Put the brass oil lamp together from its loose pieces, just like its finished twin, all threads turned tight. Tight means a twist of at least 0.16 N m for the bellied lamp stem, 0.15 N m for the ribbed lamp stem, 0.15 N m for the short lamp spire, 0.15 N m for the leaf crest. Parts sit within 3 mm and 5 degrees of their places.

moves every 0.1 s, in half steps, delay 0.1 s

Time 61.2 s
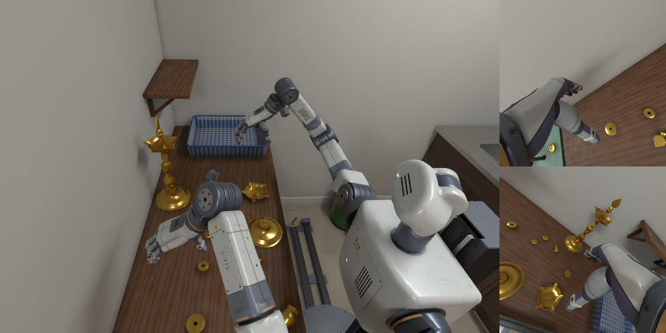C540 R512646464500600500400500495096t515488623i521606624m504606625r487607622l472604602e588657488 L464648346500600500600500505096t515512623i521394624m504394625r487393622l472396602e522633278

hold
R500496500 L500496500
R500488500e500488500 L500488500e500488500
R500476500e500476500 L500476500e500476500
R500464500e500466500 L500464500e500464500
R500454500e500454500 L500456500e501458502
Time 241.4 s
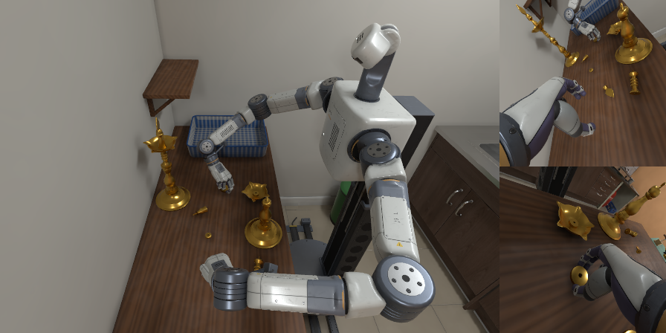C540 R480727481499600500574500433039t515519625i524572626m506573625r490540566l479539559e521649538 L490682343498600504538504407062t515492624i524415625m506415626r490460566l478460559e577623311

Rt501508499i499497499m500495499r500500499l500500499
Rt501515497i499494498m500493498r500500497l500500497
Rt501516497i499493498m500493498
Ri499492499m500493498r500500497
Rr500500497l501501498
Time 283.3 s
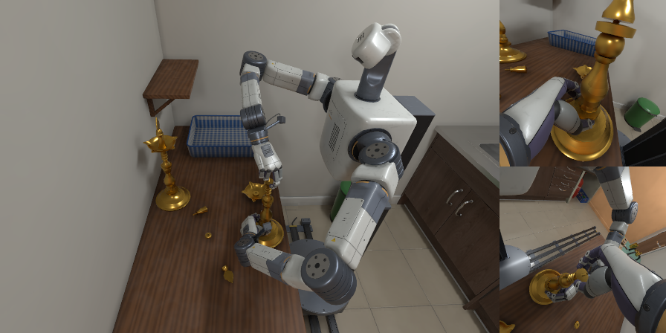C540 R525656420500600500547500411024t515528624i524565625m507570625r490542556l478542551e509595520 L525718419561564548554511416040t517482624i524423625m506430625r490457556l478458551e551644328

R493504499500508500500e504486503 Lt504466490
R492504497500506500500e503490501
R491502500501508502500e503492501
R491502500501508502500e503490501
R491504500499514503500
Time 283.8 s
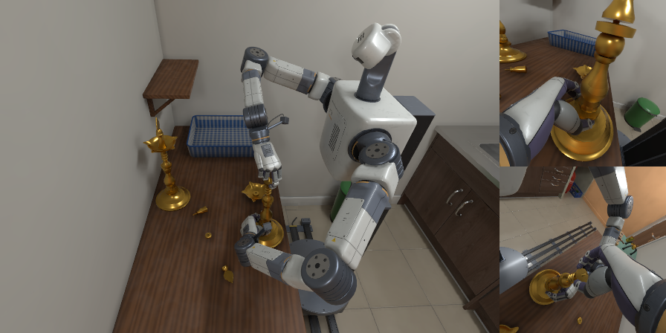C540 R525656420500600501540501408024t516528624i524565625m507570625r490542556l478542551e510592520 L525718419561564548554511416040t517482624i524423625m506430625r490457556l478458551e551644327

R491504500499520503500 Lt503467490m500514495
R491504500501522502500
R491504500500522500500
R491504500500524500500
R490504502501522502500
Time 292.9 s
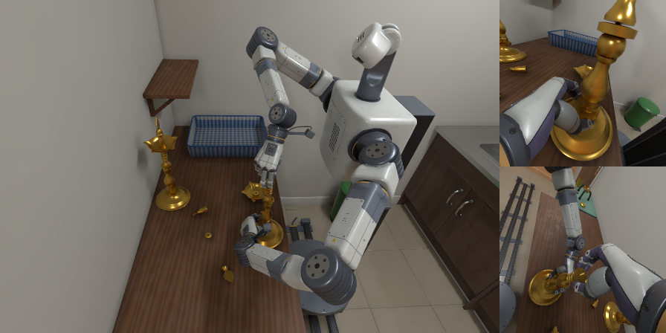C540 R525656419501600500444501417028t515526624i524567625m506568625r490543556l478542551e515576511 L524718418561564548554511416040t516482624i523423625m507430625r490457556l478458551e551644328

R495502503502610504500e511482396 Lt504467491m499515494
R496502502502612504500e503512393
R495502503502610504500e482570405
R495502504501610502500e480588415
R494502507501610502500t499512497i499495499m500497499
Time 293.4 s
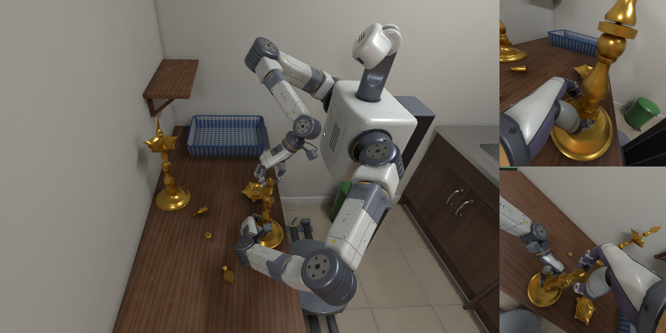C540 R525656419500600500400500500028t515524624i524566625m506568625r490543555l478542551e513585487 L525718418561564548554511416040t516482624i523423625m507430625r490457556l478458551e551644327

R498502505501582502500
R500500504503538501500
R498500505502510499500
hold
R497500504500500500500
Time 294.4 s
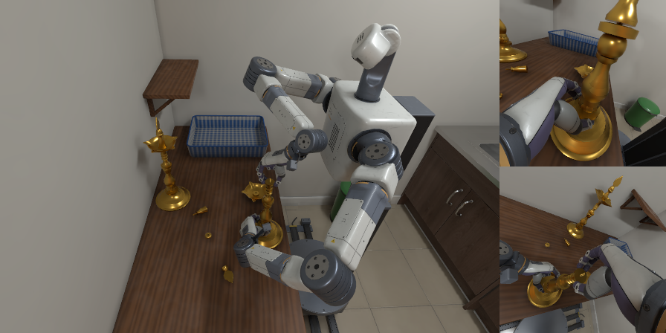C540 R525656418499600500411499546028t515525624i524566625m506568625r490543555l478542551e514588479 L524718418561564548554511416040t516482624i523423625m507430625r490457556l478458551e551644327

R496502506500490500500t500501500i500499500m500499500
R497502508502472499500t500498500i500502500m500502500
R499500507502450499500t499497500i500504500m500505500
R498500505500422500500t499497499i500506500m500506500e479514563
R496500502499402498500i500504500e469536590
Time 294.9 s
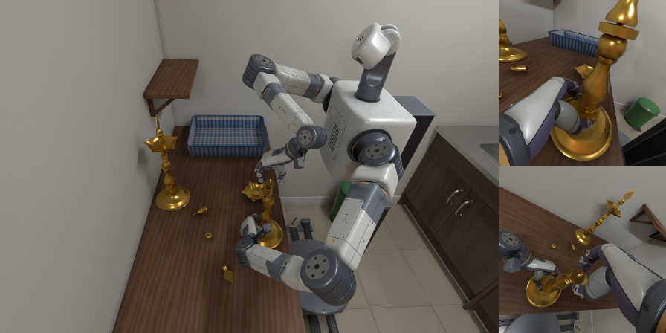C540 R525656419499600501401499513036t515520624i524570625m506572625r490543555l478542551e512588486 L524718418560564548554511417040t515482624i523423625m507430625r490457556l478458551e551644327

R496502502499392498500t500499500i500505500r500499501l500500501e472546604
R498500501500388500500i500503500r500498504l501498503
R500500500500388500500l501497504
R500500500499392498500m500501500r500498506l500499503
R498500501499396498500r500500504l500500502
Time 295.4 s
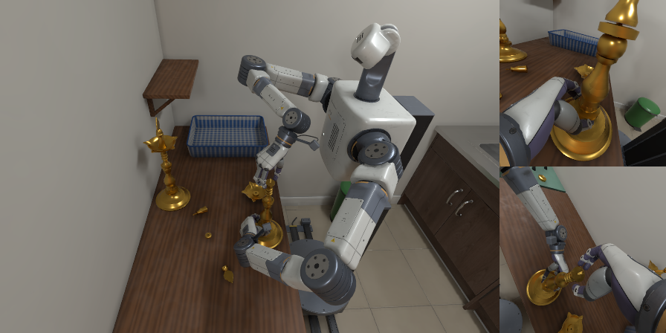C540 R525657419500600502433501426040t515519624i524574626m506574625r490541560l479539555e508597513 L524718418560564548554511417040t515482624i523423625m507430625r490457556l478458551e552644327

R498498501497402499500r500500503l500500502
R499498498497408499500r500500502
R499500498499414498500r500500502l500500502
R497500499499418498500r500500502
R497500499499418498500r500500502l500500502e495532494
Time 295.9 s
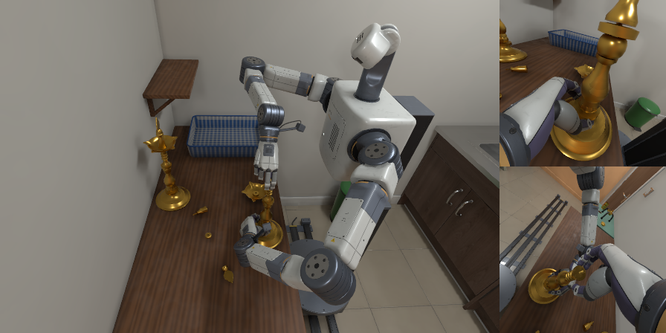C540 R525657419499600502500502400041t515519624i524574626m506574625r490541564l478540557e509602524 L524718418561564548554511417040t515482624i523423625m507430625r490457556l478458551e552644327

R499500498499416498500
R499500498500412500500
R500500500500402500500l501500501e489548439
R500500500500392500500
R502500499499390498500e495520405
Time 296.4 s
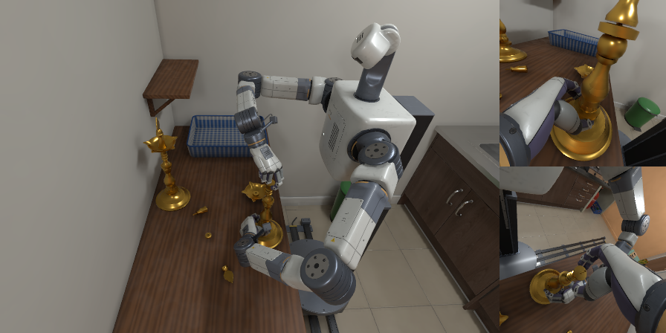C540 R524657419499600501579501439041t515519624i524575626m506574625r490541566l479539559e506615511 L524718418561564547554511416040t515482624i523423625m507430625r490457556l478458551e551644327

R502500499500388500500
R502500499500390500500e505482398
R500500500503390501500e513454401
R500500500501390502500e517452406
R500500500501406502500e520452424
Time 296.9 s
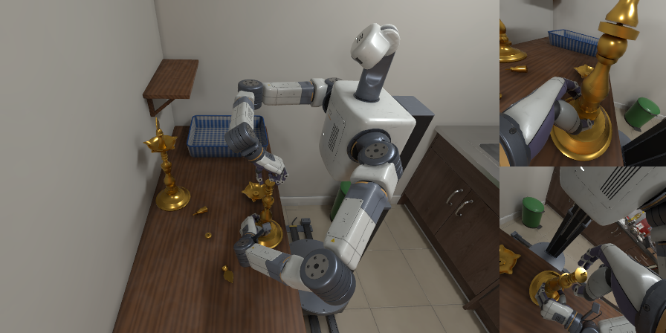C540 R525656419500600500594500533041t515519624i524575626m506574625r490541566l479539559e508610487 L524718418561564548554511416040t515482624i523423625m507430625r490457556l478458551e551644327

R498502501503446501500
hold
R499500503500498500500
hold
Rt500505500i499494500m500496500
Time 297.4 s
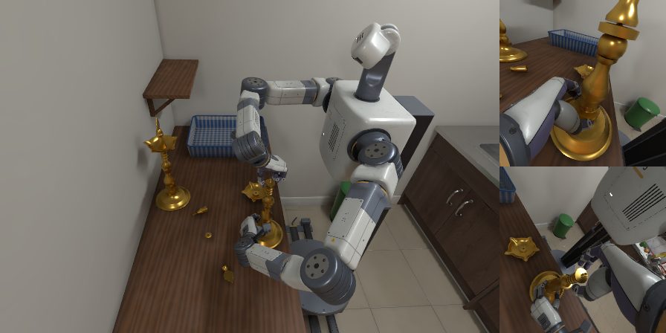C540 R525656419500600501584500555041t515519624i524575626m506574625r490541566l479539559e510606481 L524718418561564547554511416040t515482624i523423625m507430625r490457556l478458551e551644327

R502500499500504500500
R502500499500506500500i500494500m500496501
R500500500500510500500t500504500i500494500m500496500
R500500500500520500500t500504500i500494500m500495500e497494512
R500500500500536500500i500499500m500495500
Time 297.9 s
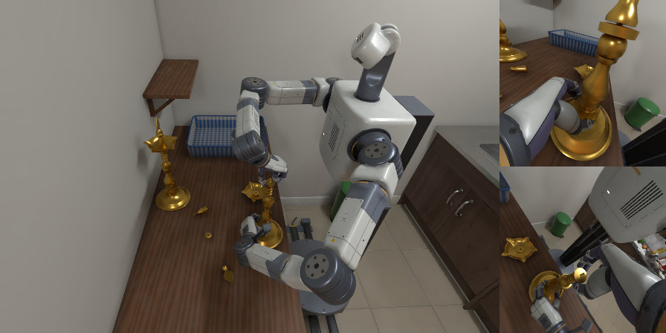C540 R525656419500600501588500547029t515524624i524567626m506569625r490541566l479539559e509606483 L524718418561564548554511416040t515482624i523423625m507430625r490457556l478458551e551644327

R498502501499556503500i499497499m500499499
R497502499498582501500t501508498i499495498m500497498r500500498l500500498e486498569
R496502500498600501500t501511497i499493498m500495498r500500497
R496500500498608501500t501511497i499492498l501500497e490488597
R496500500498610501500m499494498r500500497
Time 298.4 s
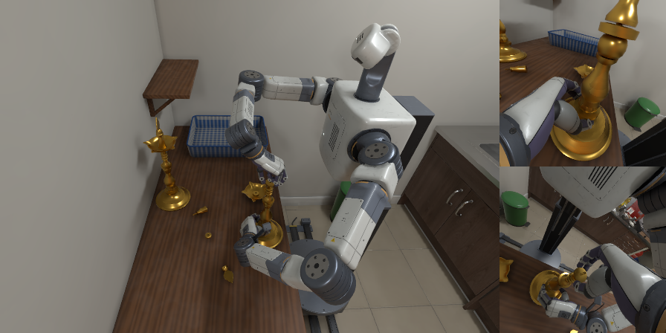C540 R525657419499600501597501476027t515526624i524568626m507569625r490541563l479539557e506605500 L524718419561564547554511416040t515482624i523423625m507430625r490457556l478458551e551644327

R496500500498610501500i498491498r500500497l501501498e506464597
R496500500498608501500l500500498
R495500498498604501500r500500497l500500498e523420562
R493500499498598501500
R494500501498582501500r500501497l500500498
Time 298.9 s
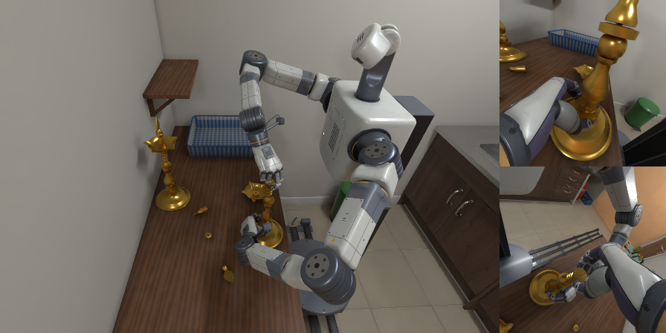C540 R526657419500600501546501411027t516526624i524568626m506568625r491540560l479540554e509594517 L525718419561564547554511416040t515482624i523423625m507430625r490457556l478458551e551644327

R496500500498568501500e547382487
R493500499499560503500
R493500499499554503500t499510498r499501498l500501498
R494500501501546502500
R495500503501538502500e568418437
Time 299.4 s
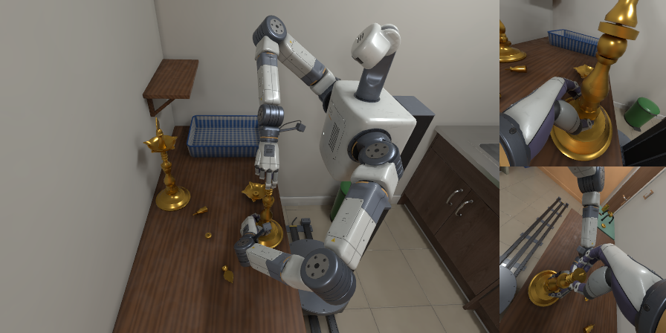C540 R526657419500600500487500401027t516525624i524567626m506567624r490542556l478541551e527558507 L525718418561564547554511416040t515482624i523423625m507430625r490457556l478458551e551644327

R495502503501534502500t498512497i499493498m501497499r500501499l500501499
R493502503501532502500
R492500506501534502500
R492500506501536502500
R493500503501558502500e489512485
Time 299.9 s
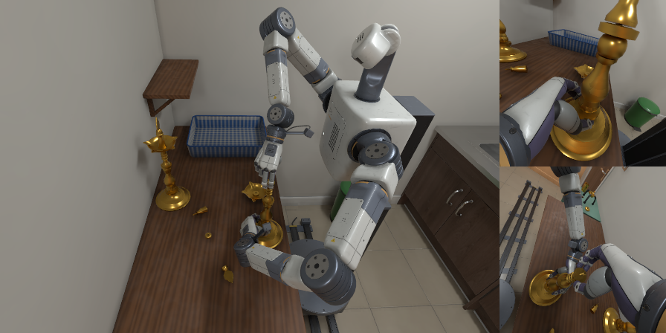C540 R526657419500600501458501409027t515526624i524567626m507568625r490543555l478542551e527557506 L524718418561564547554511416040t515482624i523423625m507430625r490457556l478458551e551644327

R495502503501588502500e500502453
R496502502499604503500e497512433
R496502502499610503500e472546431
R495502503501610502500e449584433
R493502503503610501500e443610432
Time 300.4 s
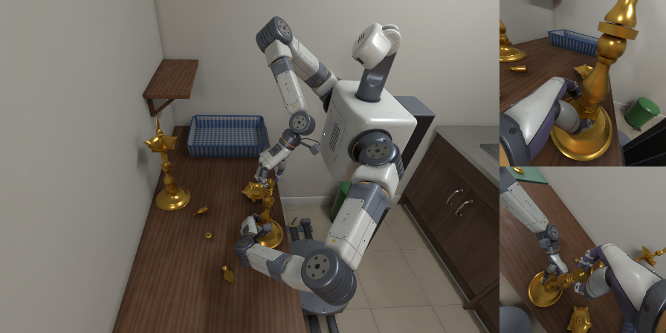C540 R526657418500600500403500475027t514525624i524567625m507568625r490543555l478542551e522566491 L525718418561564547554511416040t515482624i523423625m507430625r490457556l478458551e551644327

R495502504503610501500e447626434
R497500504501606502500e460626439
R499500503501572502500t501512497
R500502504503532501500
R499500507
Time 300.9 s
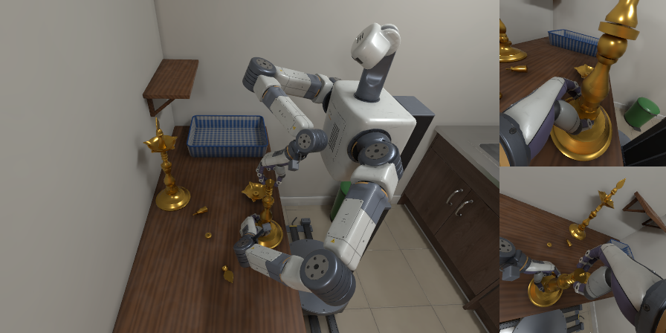C540 R525657418499600500411499545027t515525624i524566625m507568625r490543555l478542551e514589479 L524718418561564547554511416040t515482624i523423625m507430625r490457556l478458551e551644328

R499500507500500500500
R500500504500500500500
R499500503
hold
hold
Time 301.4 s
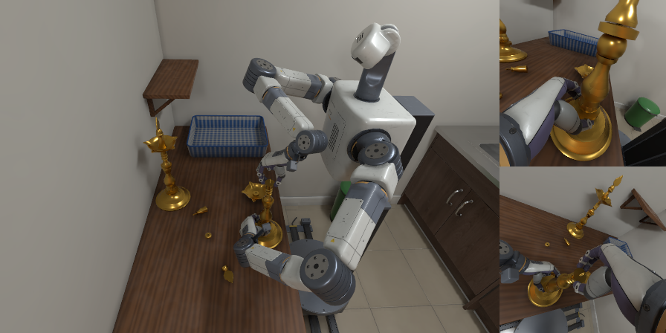C540 R525657418499600501411499546027t515525624i524567625m507568625r490543555l478542551e514589478 L524718418561564547554511416040t515482624i523423625m507430625r490457556l478458551e551644328

hold
hold
R499500507500496500500t501507499i499496499m500498500
R499500507500488500500t500501500i500499500m500499500
R499500507500470500500t500498500i500502500m500502500
R498500505500450500500t499497500i500504500m500505500
